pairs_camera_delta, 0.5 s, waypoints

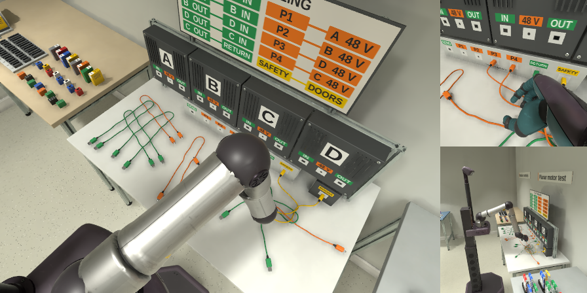R 75 132 981, -50 17 85, 54 -70 46, 16, tips 15 26 124, 15 69 126, 7 44 74, -10 41 66, -22 39 59. Base. Camera 1760, 3 -56 -83

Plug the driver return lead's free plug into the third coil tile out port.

position x=-20 y=+21 z=-8 rotation rx=+0.1 ry=-20.7 rz=-30.6 grip=-1 thumb thumb_x=-1 thumb_y=+0 thumb_z=+0 index index_x=+0 index_y=-1 index_z=+0 middle middle_x=+0 middle_y=+0 middle_z=+0 ring ring_x=+0 ring_y=+0 ring_z=+0 little little_x=+0 little_y=+0 little_z=-1 | base forward=+0 left=+0 turn_left=+0.0
